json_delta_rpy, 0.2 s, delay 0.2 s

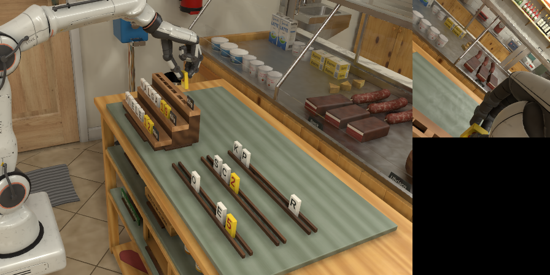R 654 168 245, 18 -10 -98, 98 2 17, 7, tips 21 51 176, 33 79 177, 9 79 177, -15 60 80, -31 59 72. Base. Camera 86 -1033 784, 42 75 -51, 89 -45 6

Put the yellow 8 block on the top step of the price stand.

{"arm": {"position": {"x": 0.0, "y": 0.6, "z": -6.9}, "grip": 0.00}}
